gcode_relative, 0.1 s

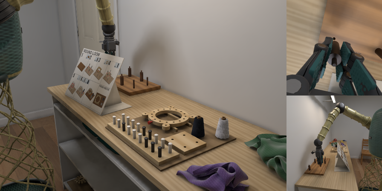R 750 113 142, 0 0 -100, -3 -100 0, 18. Base. Camera -97 -1460 521, 55 77 -33, 81 -58 -1

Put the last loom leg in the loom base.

G91 G1 X-0.6 Y-0.3 Z-4.6 A0.0 B0.0 C0.0 S9.1
